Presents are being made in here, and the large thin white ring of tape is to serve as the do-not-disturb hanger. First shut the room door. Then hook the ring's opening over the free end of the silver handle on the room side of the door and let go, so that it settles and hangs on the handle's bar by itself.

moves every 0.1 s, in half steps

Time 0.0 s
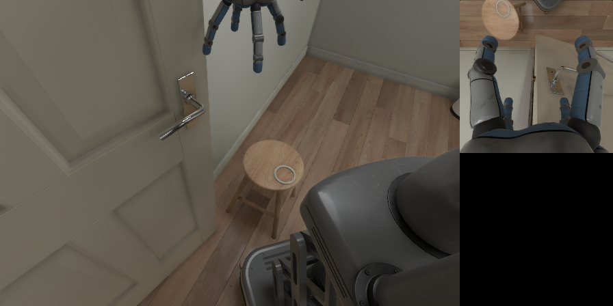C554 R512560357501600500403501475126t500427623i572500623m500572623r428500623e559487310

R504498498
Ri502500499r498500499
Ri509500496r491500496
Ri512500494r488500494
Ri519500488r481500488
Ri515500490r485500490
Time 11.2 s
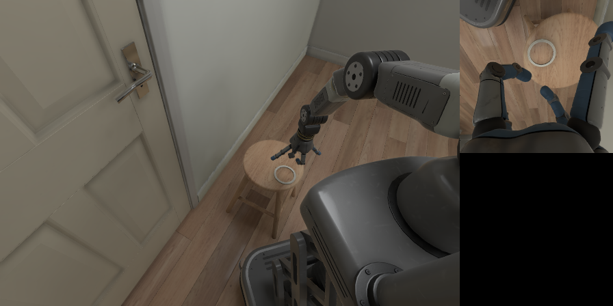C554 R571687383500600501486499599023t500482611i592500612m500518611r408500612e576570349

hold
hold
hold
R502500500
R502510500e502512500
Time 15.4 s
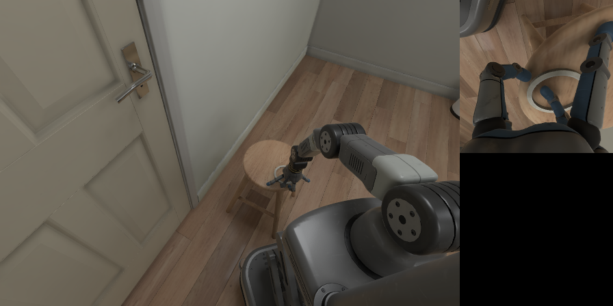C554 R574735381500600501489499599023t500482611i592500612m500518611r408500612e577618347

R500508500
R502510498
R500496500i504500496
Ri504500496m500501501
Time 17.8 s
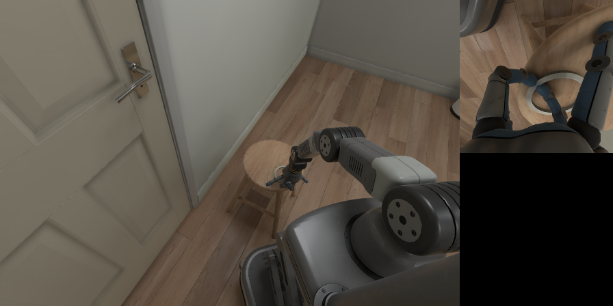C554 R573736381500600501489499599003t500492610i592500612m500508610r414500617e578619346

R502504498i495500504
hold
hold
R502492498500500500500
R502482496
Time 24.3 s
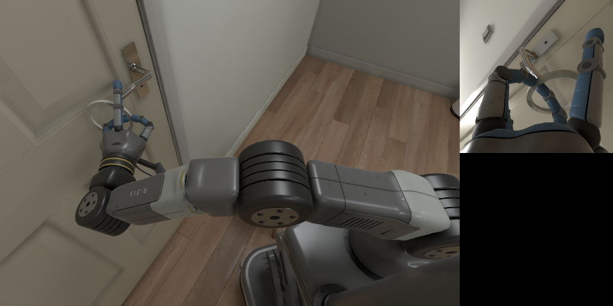C554 R450597346491504600400500491003t500492610i584500618m500508611r415500618e518568287

R509498511500502500500
R520494532
R529492549500506500500
R534492559500512500500
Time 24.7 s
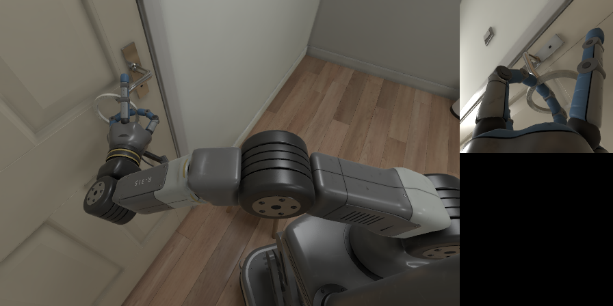C554 R453597352493504600400500493003t500492610i584500618m500508611r415500618e519565290

R537494560500516500500
R537496560500518502500
R534500553502520502500
R529506545502520500500
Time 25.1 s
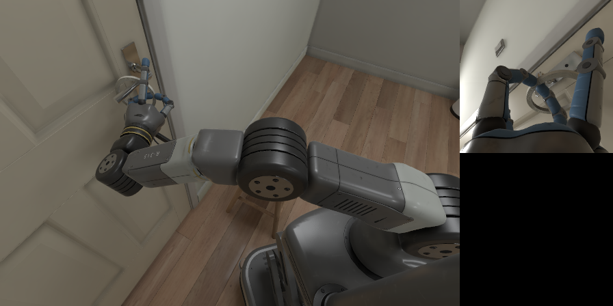C554 R460596365507503600400500507003t500492610i584500618m500508611r415500618e519568297

R519512530500516500500
R512518515
R507514505
R504504502
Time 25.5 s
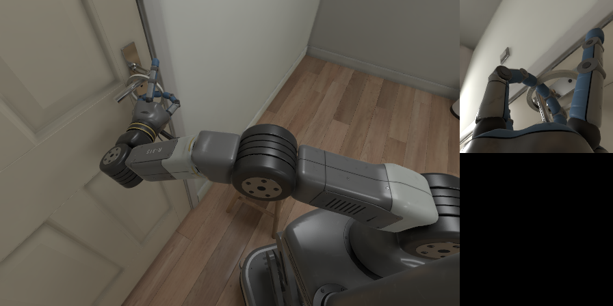C554 R463600370514503599401500514003t500492610i584500618m500508611r415500618e518573300

Rt500507496m500488490
R502498498
hold
hold
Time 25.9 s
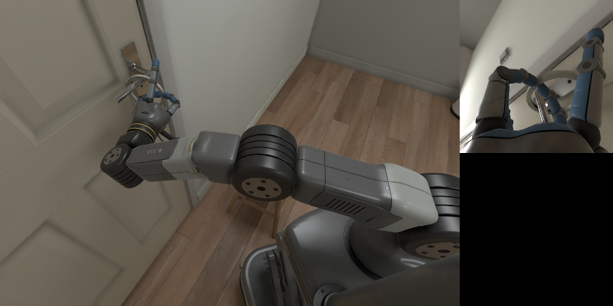C554 R463600370514503599401500514003t500492611i584500618m500508611r415500618e518574300

hold
Rt500505497m500491493
Rt500502499m500497498
R502496496t500499500m500501500
R501496494t500497500m500503500
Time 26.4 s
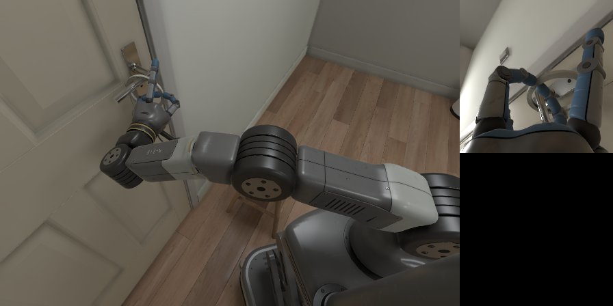C554 R463600369513503599401500513005t500491611i584500618m500509611r415500618e518574299

Rt500495500m500505500
R503498494t500483500i506500496m500518499r495500496
R504498483t500479503i509500493m500527507r492500494
R505496469t500475510m500532511r494500495
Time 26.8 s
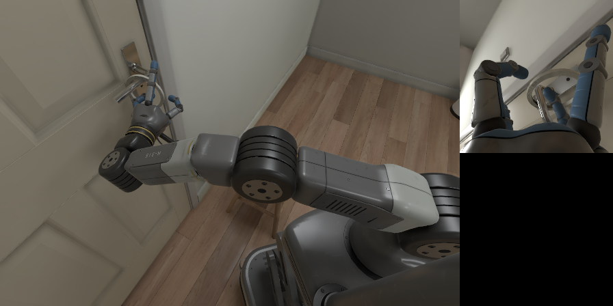C554 R463600367513503599401500513043t500473613i589500615m500528615r412500615e518573299

R511494451t500470511i506500495m500536511r495500496
R520494438t500463509i506500495m500539506r495500496
R535496432t500469503r494500495
R547496435t500480500i506500495
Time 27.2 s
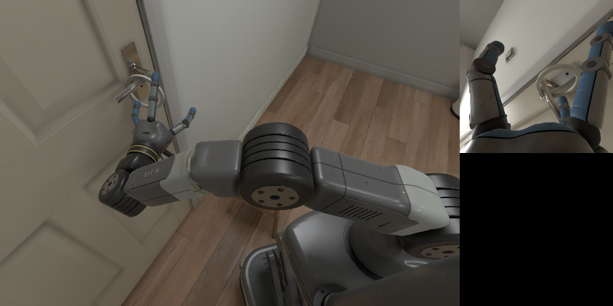C554 R468600353513503599401500513125t500432624i593500612m500570624r405500610e519565292

R550496444i503500497
R547496455t500497499i503500497
R539498468
R530498479
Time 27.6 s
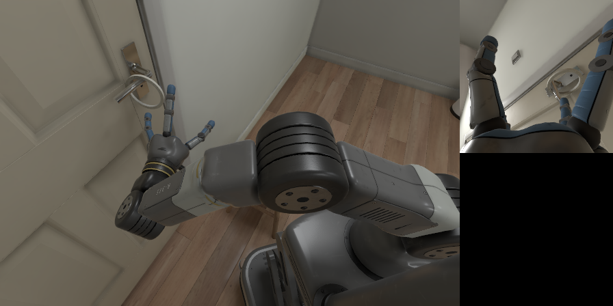C554 R477600345513503599401500513126t500427623i596500609m500573623r404500609e523556287

R517498488
hold
hold
hold
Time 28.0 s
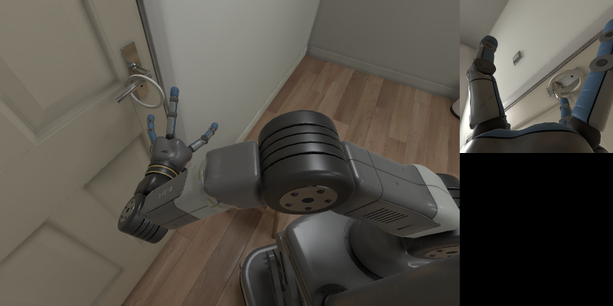C554 R478600344513503599401500513126t500427623i596500608m500573623r404500609e524554286

hold
hold
hold
hold
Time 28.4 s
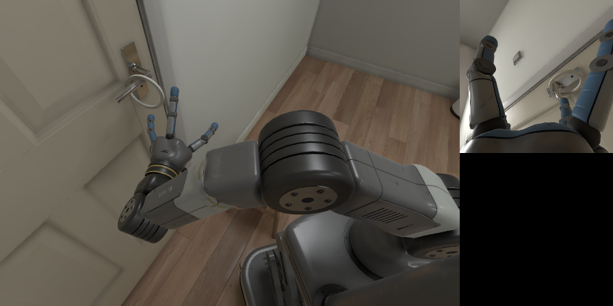C554 R478600344513503599401500513126t500427623i596500608m500573623r404500609e524554286

hold
hold
hold
hold
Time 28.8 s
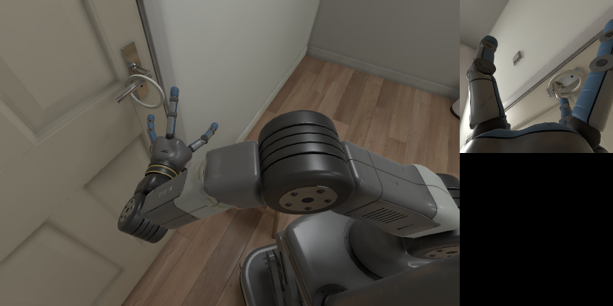C554 R478600344513503599401500513126t500427623i596500608m500573623r404500609e524554286

done
